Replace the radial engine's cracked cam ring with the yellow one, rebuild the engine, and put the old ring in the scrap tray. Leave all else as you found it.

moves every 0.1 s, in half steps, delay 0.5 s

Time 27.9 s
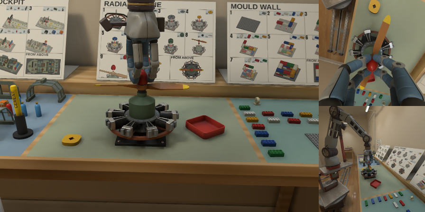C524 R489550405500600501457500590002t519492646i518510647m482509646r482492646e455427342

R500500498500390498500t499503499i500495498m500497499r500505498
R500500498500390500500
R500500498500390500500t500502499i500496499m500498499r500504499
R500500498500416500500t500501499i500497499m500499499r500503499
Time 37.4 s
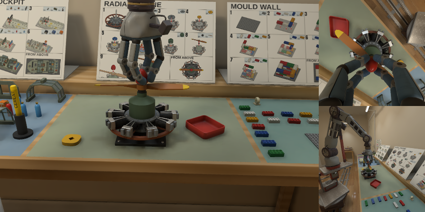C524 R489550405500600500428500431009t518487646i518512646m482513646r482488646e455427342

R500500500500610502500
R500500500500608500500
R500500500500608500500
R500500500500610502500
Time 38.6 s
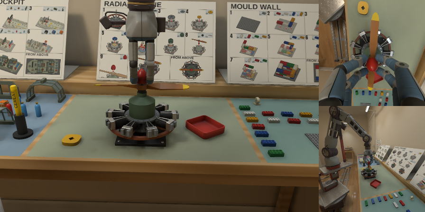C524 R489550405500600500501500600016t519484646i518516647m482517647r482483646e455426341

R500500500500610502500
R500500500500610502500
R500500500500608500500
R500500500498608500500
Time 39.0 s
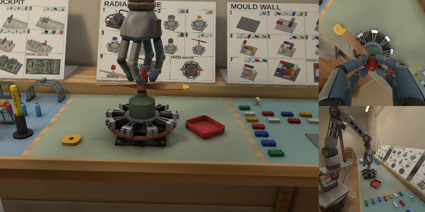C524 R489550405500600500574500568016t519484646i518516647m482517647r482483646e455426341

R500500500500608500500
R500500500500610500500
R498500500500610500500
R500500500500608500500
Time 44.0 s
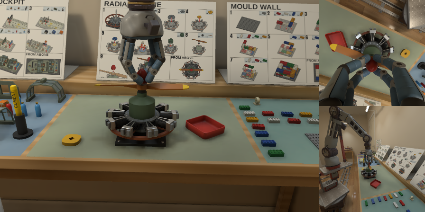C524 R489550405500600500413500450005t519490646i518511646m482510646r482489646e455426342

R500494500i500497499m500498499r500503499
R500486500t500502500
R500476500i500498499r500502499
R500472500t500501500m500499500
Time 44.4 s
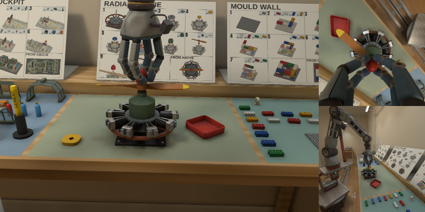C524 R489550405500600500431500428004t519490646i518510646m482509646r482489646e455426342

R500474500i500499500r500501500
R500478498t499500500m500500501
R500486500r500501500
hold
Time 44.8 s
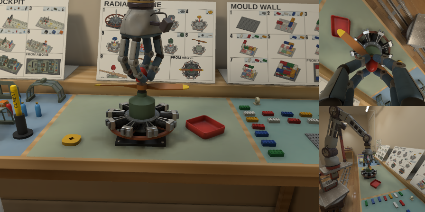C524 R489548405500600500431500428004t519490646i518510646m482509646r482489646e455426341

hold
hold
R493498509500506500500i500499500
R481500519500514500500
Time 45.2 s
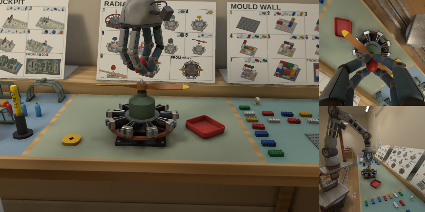C524 R489543405500600500431500428005t519490646i518511647m482510646r482489646e453425338

R468512534500522500500
R457524547500530500500m500500499
R452532554500534500500
R450536554500536502500
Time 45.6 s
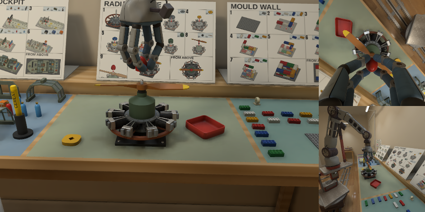C524 R489542405500600500431500428005t518490647i518511647m482510647r482489647e453424338

R452540554500536502500
R452540556500536500500
R452542554500536500500
R452542552502536500500
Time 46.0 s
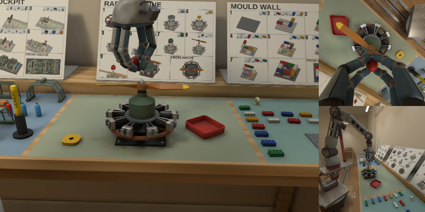C524 R483545412500600500420500440005t518490647i518511647m482510647r482489647e452426343

R454544552502536500500
R454544552500536502500
R454546552500538502500
R454546550502538500500
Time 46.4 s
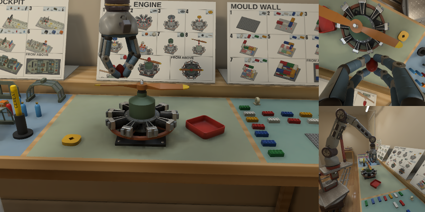C524 R472553424500600499407500463005t518490647i518511647m482511646r482489647e450432354

R456548549502536500500
R456548549500534500500
R457552547500534500500
R463552541502534500500
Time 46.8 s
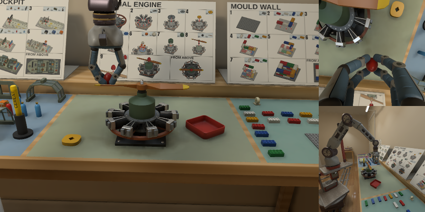C524 R462562435500600499401500489005t518490647i518511647m482511646r482489647e447439365

R476552526502526502500
R487546513500514502500
R494536506500506500500
R498524502
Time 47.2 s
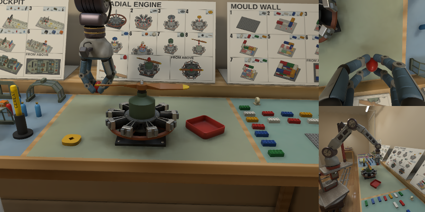C524 R452573446500600499401500517005t518490647i518511647m482511646r482489647e443448376

hold
R502506498i500497500m500498500
hold
hold
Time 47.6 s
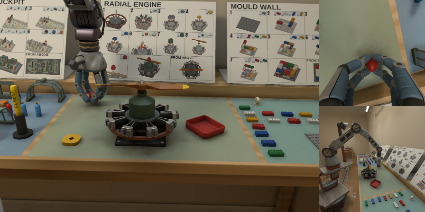C524 R447584452500600500406500535005t518490647i518511647m482511646r482489647e441457384

R502504498t500499500i500499500m500501500r500499500
R502500498t500494500i500505500m500506500r500494500
Rt500489500i500511500m500512500r500489500
Rt500488500i500513500m500513500r500488500
Ri500512500m500509500
Ri500509500
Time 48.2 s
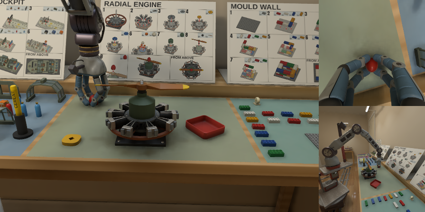C524 R446586453500600500407500536005t518489647i518511647m482510646r482489646e440459385

Ri500506500
Ri500504500
Ri500500499
Ri500498500
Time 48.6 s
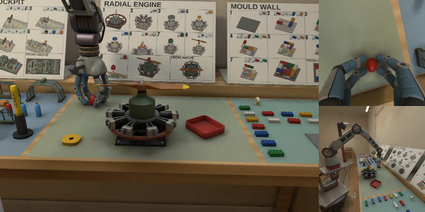C524 R447586453500600500407500536026t518478647i518520647m482521646r482479646e441459385

Ri500497500
hold
R500496500m500501500
R500482500
R500466500
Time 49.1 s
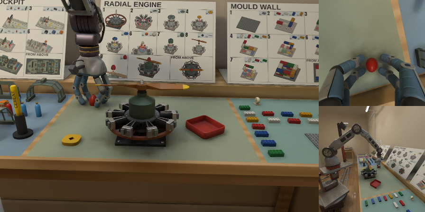C524 R447586453500600500407500536034t518476647i518526646m482524646r482476646e440459385

R500452498500504500500
R506444494500508500500
R520440476500520500500
R537442461500534500500
R550442446500544500500
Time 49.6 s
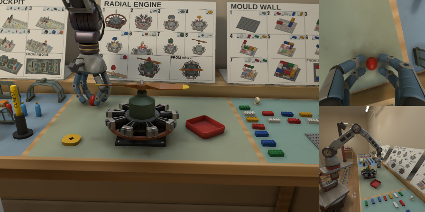C524 R447583453500600500407500536032t518476647i518524646m482525647r482476646e440458384

R556444438498548500500
R559446433498548500500
R559448433500548500500
R561450433500548500500
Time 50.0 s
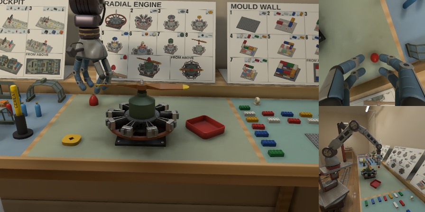C524 R449571449500600500411500546032t518476647i518524646m482525647r482476646e441450378

R561452433498548500500
R561454433498548500500
R563456431500548500500
R565462429498548500500
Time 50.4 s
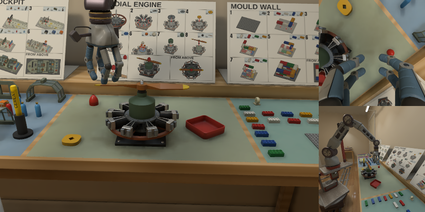C524 R462559436500600500433500574032t518476647i518524646m482525647r482476646e446439365

R563470429498548500500
R554490440500542500500
R543510453500532500500
R524534474498518498500
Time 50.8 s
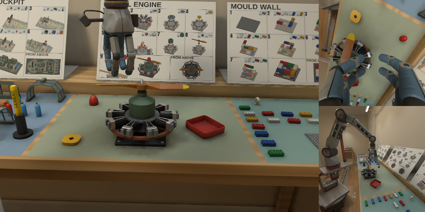C524 R475549421500600501464499593032t518476647i518524646m482525647r482476646e450430352

R507546491498508498500
R500546502
R500534502
R500520500
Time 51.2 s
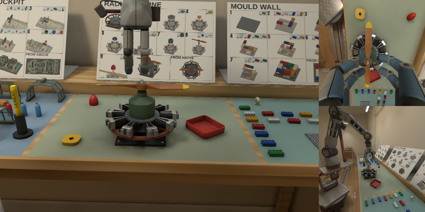C524 R487545407500600501496499600032t518476647i518524646m482525647r482476646e453425340

hold
hold
hold
hold
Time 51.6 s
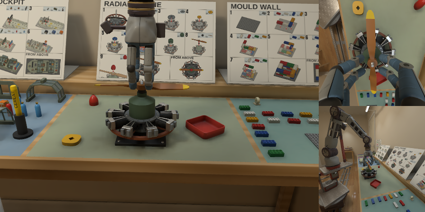C524 R489553405500600500502500600032t518476647i518524646m482525647r482476646e456427343

Rt500504500i500497500m500497500r500503500
Rt500505500i500496500m500495500r500505500
Rt500505500i500496500
Rt500505500i500496500m500495500r500505500
Rt500505500i500496500m500495500r500505500
Rt500505500i500496500m500495500r500505500
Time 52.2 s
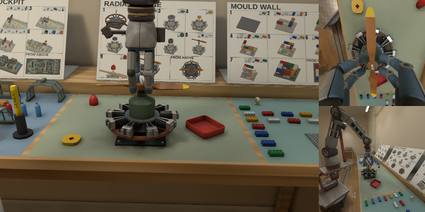C524 R489555405500600500502500600032t518476647i518524646m482525647r482476646e457428344

Rt500505500i500496500m500495500r500505500
Rt500505500i500496500m500495500r500505500
Rt500504500i500496500m500495500r500505500
Ri500496500m500495500
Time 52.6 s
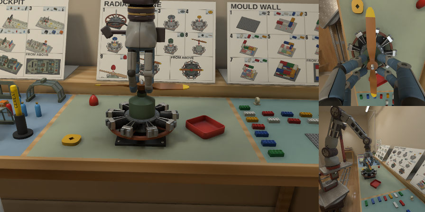C524 R489555405500600500502500600021t518483647i518519646m482519647r482481646e457428344

Rt500503498i500496498m500496498r500504498
Rt500507496i500490496m500490495r500510495
Rt500511494i500485493m500484492r500516492
Rt500511495i500485494r500516493
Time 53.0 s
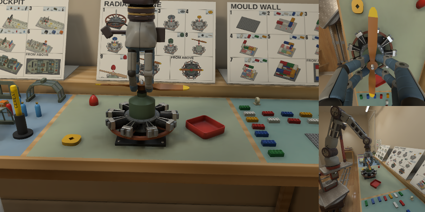C524 R489555405500600500502500600011t518489647i518515646m482514647r482487647e457428344

R500494500m500484493
R500486500i500485494
R500476500
R500466500
R500464500
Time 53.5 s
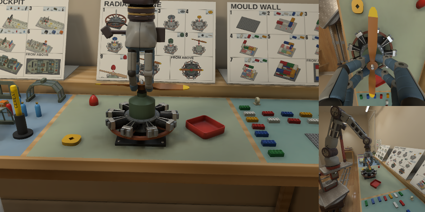C524 R489555405500600500502500600007t518490646i518514646m482512646r482489646e457428344

R500468500
R500480500
R500490500
hold
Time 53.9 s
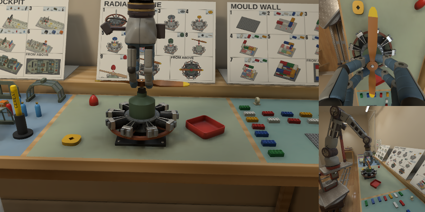C524 R489552405500600500502500600007t518490646i518513646m482512646r482489646e456427343

hold
hold
R507498516500498500500
R517498535500496500500
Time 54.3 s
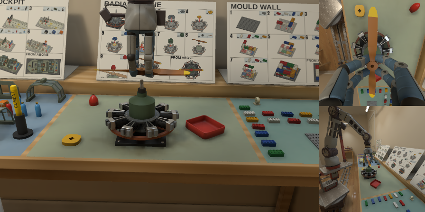C524 R489546405500600500502500600007t518490646i518513646m482512646r482489646e454425339

R530508556500492500500
R539522573500490500500
R542540579500488500500
R542550579502488500500
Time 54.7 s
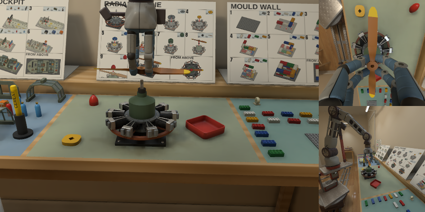C524 R489545405500600500502500600007t518490646i518513646m482512646r482489646e454425339

R540560575502488500500
R537568571500488500500
R535572566500488500500
R535576562502488498500
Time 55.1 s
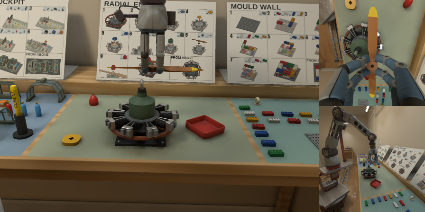C524 R496548418500600499495501600007t518490646i518513646m482512646r482489646e459431348

R530580558502488498500
R526582550502488500500
R516572533502490500500
R509558515
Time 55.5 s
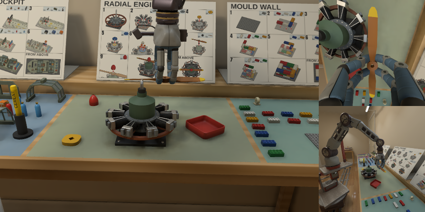C524 R505562434499600499486501599007t518490646i518513646m482512646r482489646e467445364

R502540506
R502526500
R500512498
hold
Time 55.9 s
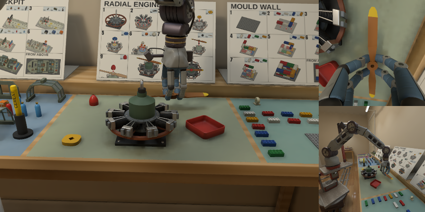C524 R511579446499600499478501597007t518490646i518513646m482512646r482489646e474461377

hold
R500502498t500505498i500492497m500492497r500508497
R500500500t500499500i500499500m500499500r500501500
Ri500501500m500501500r500499500
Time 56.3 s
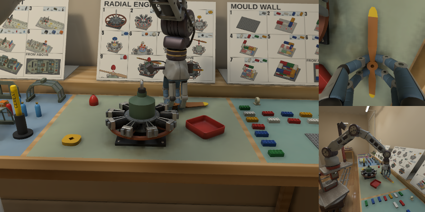C524 R512586447500600500476500597007t518490646i518513646m482512646r482489646e476468380

hold
R500500498t500500499i500501500m500501500r500499500
Rt500499500i500501500m500501500r500499500
R500496500t500495500i500505500m500505500r500495500
R498490500t500490501i500509500m500510500r500490500
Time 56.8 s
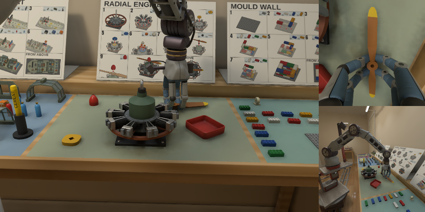C524 R512586447500600500476500597009t518489646i518514646m482513646r482488646e476468380

R498474500t500487500i500512500m500512500r500488500
R498458496t500487500i500512500m500512500r500487500
R491436481500504500500t500488500i500512500m500511500r500488500
R481418463500510500500t500489500i500512500m500511500r500488500
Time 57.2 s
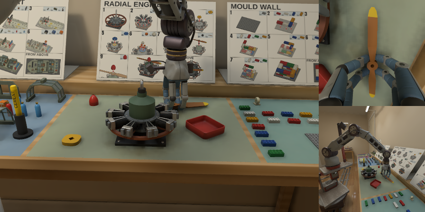C524 R512586447500600500476500597012t518488646i518516646m482514646r482486646e476468380

R472410448500512500500t500489500i500512500m500512500r500488500
R468416440498512500500t500489500i500512500m500512500r500488500
R465420434498512500500i500508500
R463424431500512502500i500503500
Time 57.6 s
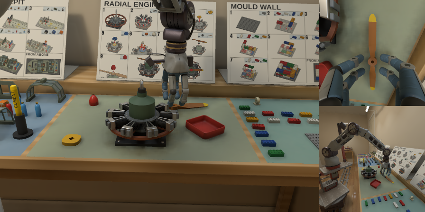C524 R511579446500600500477500597040t518473646i518529646m482527646r482473646e475464378

R461428427500512502500
R460434423498512500500
R458442419498512500500
R456456419498512502500
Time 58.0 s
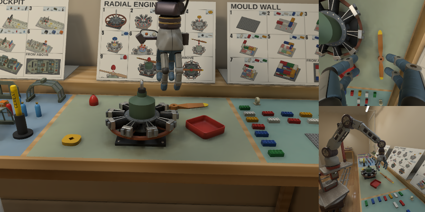C524 R505561435501600500485500599068t518459646i518543646m482541646r482459646e469448367

R463492433498510502500
R474530452498508500500
R488564475
R495580492
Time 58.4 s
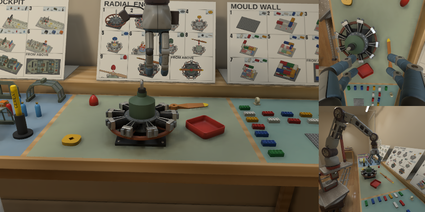C524 R496546418501600501494499600072t518457646i518544646m482544646r482456646e460433351

R500584500
R500574500500502500500
R500558500
R500538500
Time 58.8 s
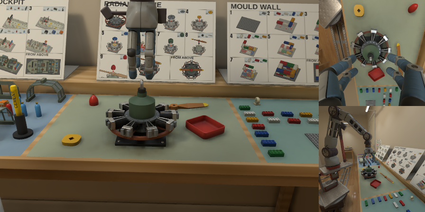C524 R489547405500600500501500600072t518457646i518544646m482544646r482456646e454425340

R500518500
hold
hold
hold
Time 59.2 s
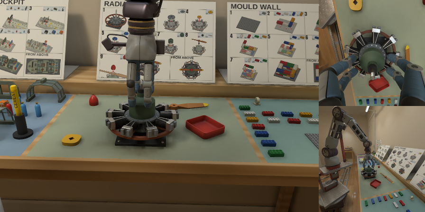C524 R489564405500600500502500600072t518457646i518544646m482544646r482456646e459431348

hold
Rt500504500i500496500m500496500r500504500
Rt500507500i500493500m500493500r500507500
Rt500510500i500490500m500490500r500510500
Rt500510500i500489500m500489500r500511500
Rt500503500i500495500m500495500r500505500
Rt500506499i500490499m500490499r500509499
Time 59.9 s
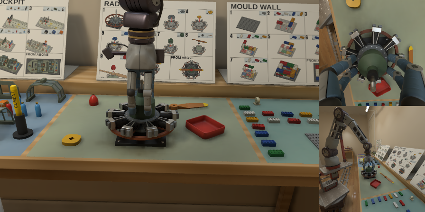C524 R489567405500600500502500600071t518457646i518544646m482544646r482456646e460433351

Rt500510498i500484497m500484497r500515497
Ri500483496m500483496
R500496500t500510498
R500486500r500514497
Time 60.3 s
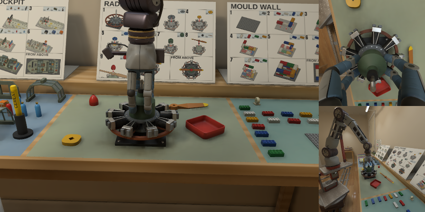C524 R489567405500600500502500600053t518466647i518535647m482535647r482466646e460433351

R500468500i500485497
R500452498m500485497
R500442498
R500440500
R500438500
R500436500
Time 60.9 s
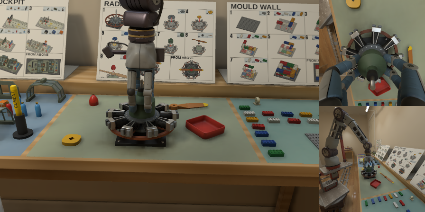C524 R489566405500600500502500600050t519467646i518534646m482533646r482467646e460432350

R500442500
R500456500
R500474500
R500488500
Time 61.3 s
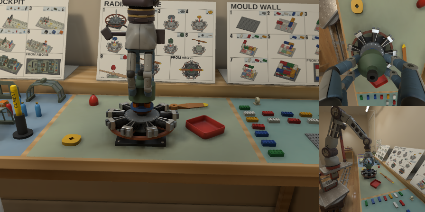C524 R489554405500600500502500600050t519467646i518534646m482534646r482467646e456428344

hold
hold
hold
R517498509500496500500
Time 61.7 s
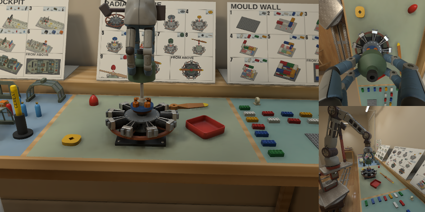C524 R489543405500600500502500600050t519467646i518534646m482534646r482467646e453424338

R535496517500492500500
R558502528500486500500
R575510537500482500500
R585526542500480500500
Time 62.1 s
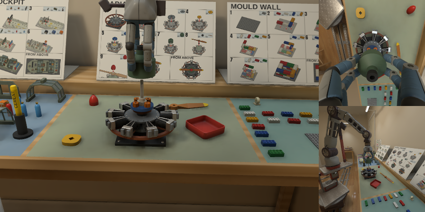C524 R489541405500600500502500600050t519467646i518534646m482534646r482467646e453424337

R587536542500480500500
R585544540500480500500
R581550540502478498500
R579556538502478498500
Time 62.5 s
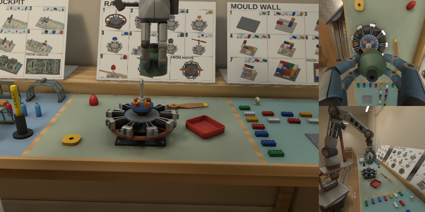C524 R498541410500600500494500600050t519467646i518534646m482534646r482467646e457426340

R577560536500480498500
R573564535500480498500
R569566535502478498500
R565572533502478500500
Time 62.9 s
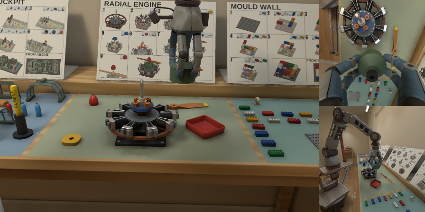C524 R517549418499600499479500598050t519467646i518534646m482534646r482467646e469436352

R558574528502482500500
R537568517502486498500
R519554509502492498500
R506538504
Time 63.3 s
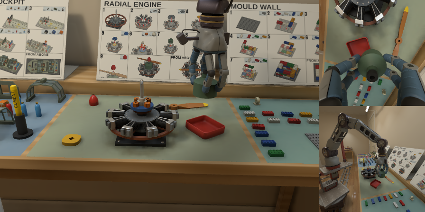C524 R533562426500600499464501593050t519467646i518534646m482534646r482467646e481451362

R502526500
R500512500
hold
hold
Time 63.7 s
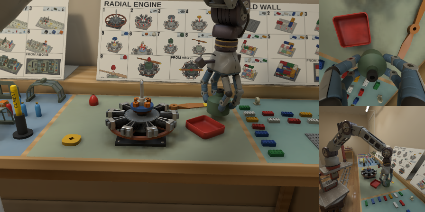C524 R543577432500600500452500588050t519467646i518534646m482534646r482467646e491466369

Rt500507499i500489498m500488498r500511498
R498500500t500502500i500496500m500496500r500504500
Rt500499500i500501500m500501500r500499500
hold
